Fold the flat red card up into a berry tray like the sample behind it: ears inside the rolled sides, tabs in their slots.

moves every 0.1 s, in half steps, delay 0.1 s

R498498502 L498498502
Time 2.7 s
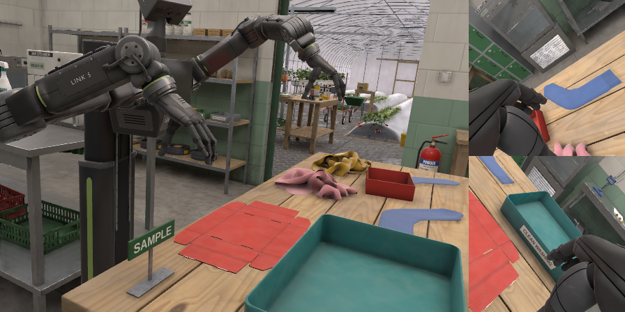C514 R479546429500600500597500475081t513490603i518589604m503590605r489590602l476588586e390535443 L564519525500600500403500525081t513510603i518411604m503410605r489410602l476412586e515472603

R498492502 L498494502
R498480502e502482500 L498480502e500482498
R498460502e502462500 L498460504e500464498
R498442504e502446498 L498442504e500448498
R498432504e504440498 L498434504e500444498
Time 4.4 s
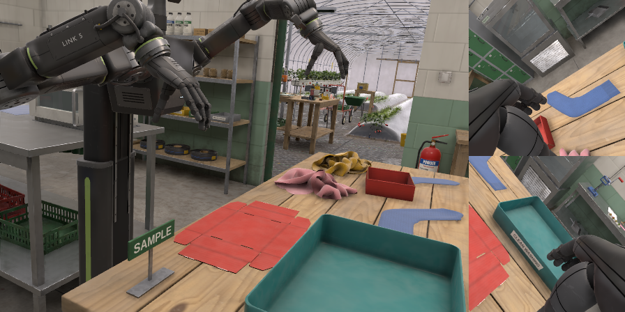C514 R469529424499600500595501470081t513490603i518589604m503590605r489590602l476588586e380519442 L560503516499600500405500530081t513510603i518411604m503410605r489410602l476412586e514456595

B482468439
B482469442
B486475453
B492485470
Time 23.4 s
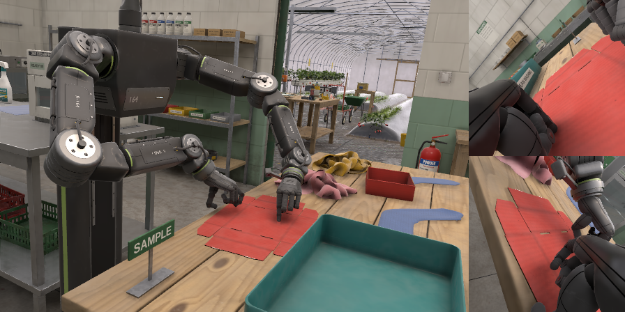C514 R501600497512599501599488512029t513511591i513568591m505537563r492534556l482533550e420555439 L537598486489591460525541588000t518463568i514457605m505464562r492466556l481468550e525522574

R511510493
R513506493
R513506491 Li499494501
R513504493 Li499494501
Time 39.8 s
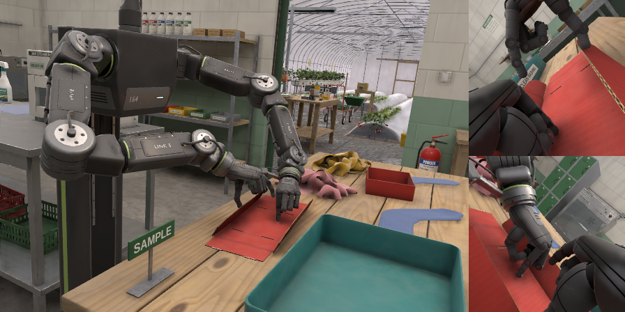C514 R518583477533594502594467506059t511490603i512586604m505537563r492534556l482533550e419546431 L536597485492591460519541589000t518464568i515464603m505464562r492466556l481468550e526519578

R452488456498514526500t502500500 L425474538i500499500
R447492466500514526500e484464475 L407490545i500498501
R446496472500514526500t501500501 L419506540
R442498478502514528500 L448522526i499496502
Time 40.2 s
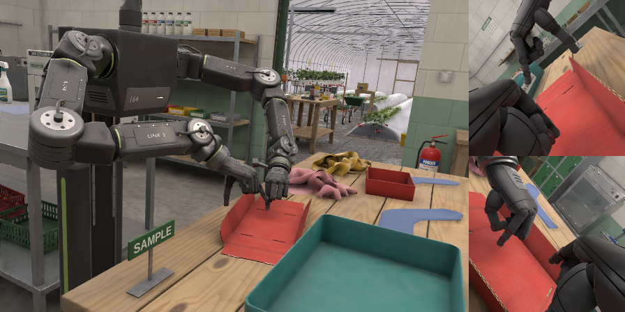C514 R510581469519598500598481499059t512489603i512586605m505537563r492534556l482533550e415540427 L525592490492591460520541589000t518463568i515463603m505464562r492466556l481468550e527518588

R444506480502514528500 L475532512
R448516480502514526500 L490532505
R462528479502512520500 L496530500
R476538480501508514500 L498524500
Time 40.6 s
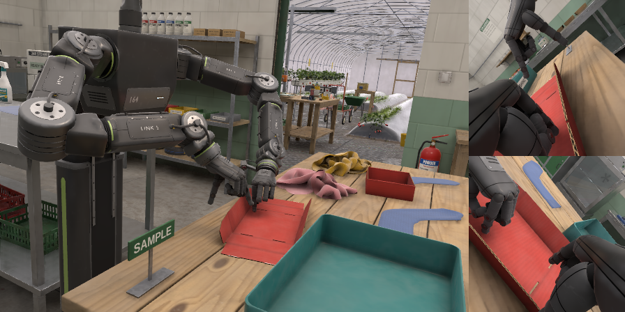C514 R501583466505600500599495491059t513489603i512586605m505537563r492534556l482533550e413537426 L520597492492591460520541589000t518463568i515461604m505464562r492466556l481468550e526523589

R491544483 L498520502
R499548486 L498516502
R516542479 Li500498501
R536528467 Li500498501
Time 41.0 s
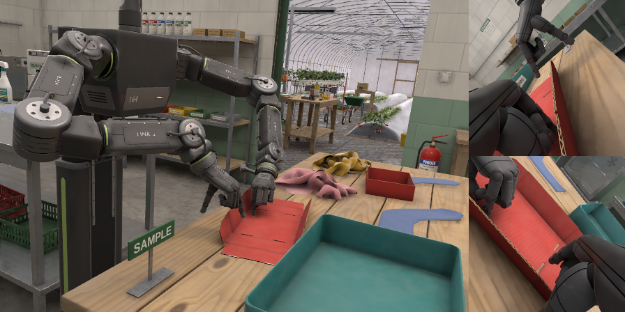C514 R500591462500600500599500488059t513489603i512586605m505537563r492534556l482533550e412539426 L520598493491591459520542589000t518463568i515461604m505464562r492466556l481468550e525524589

R557514465
R576504474
R586500495
R588498521
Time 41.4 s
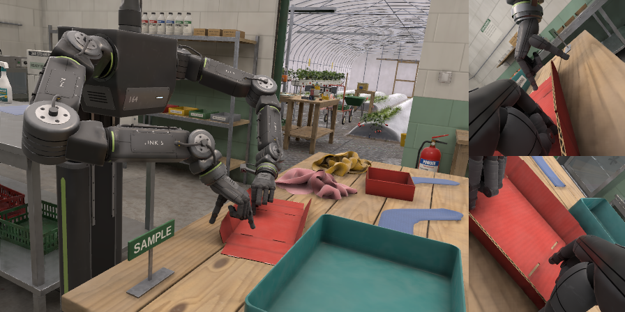C514 R509593458500600500599500489059t513489603i512586605m505537563r492534556l482533550e419540428 L520598493491591459520542589000t518463568i515460605m505464562r492466556l481468550e525524589

R576498546e579512536
R557498566 Li499498500
R536498571t501503501
R515500569t501505502
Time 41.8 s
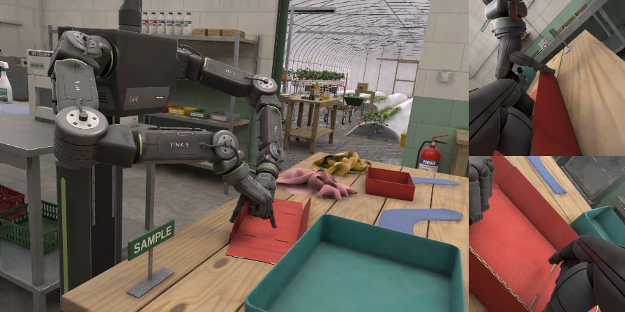C514 R520592465500600500599500489063t511485602i512586605m505537563r492534556l482533550e430543434 L521598492491591459520542589000t518463567i515460604m505464562r492466556l481468550e525524589

R501500558t502506502 Li499497501
R491500545t502507503
R490500529t502506502 Li499497501
hold
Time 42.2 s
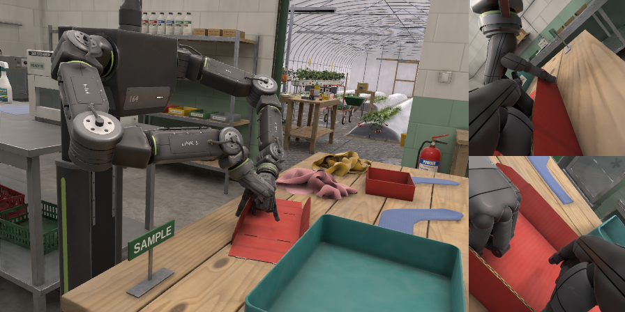C514 R521592474500600500599500489059t513490603i512586605m505537563r492534556l482533550e433545437 L521598493491591459520542589000t518463567i514459605m505464562r492466556l481468550e525524589

Rt501503501 Li500499500
R498500500
Rt501501500
Lt500499500
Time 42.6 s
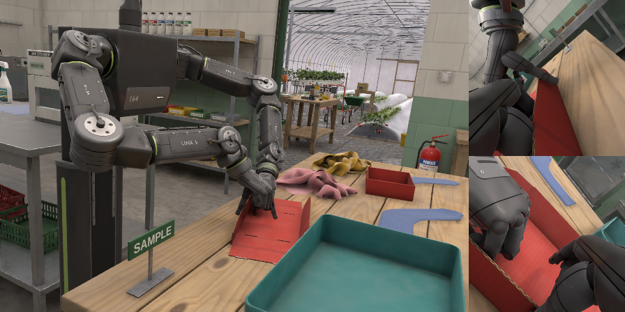C514 R520592475500600500599500489056t513492604i512586605m505537563r492534556l482533550e433545437 L521598493491591459520542589000t518463567i514459605m505464562r492466556l481468550e525524589

Rt500499500 Li499496501
Rt499498500
Li500501500
Rt499499499 Lt500501500
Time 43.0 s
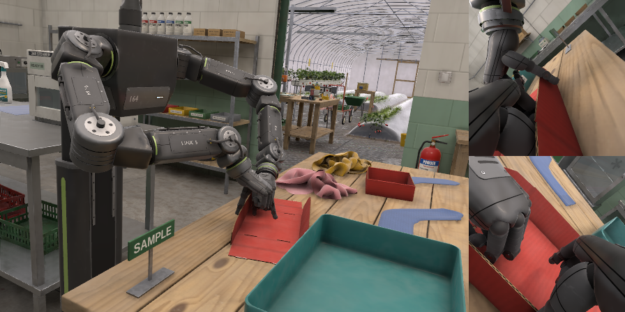C514 R520592476500600500599500489058t513490604i512586605m505537563r492534556l482533550e433545437 L521598493491591459520542589000t518462567i514458605m505464562r492466556l481468550e525524589

hold
Li499500500
Li500502500
Rt500501501
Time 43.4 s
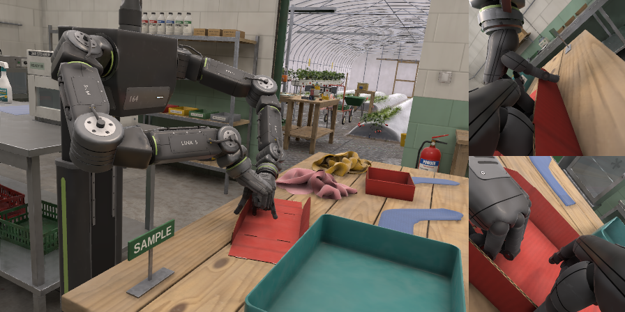C514 R520592475500600500599500489060t513489602i512586605m505537563r492534556l482533550e433545437 L521598493491591459520542589000t518463568i514459605m505464562r492466556l481468550e525524589

R494482494
R485454487t500501501 Li500499500
R488436469500494496500
R498436448499484490500
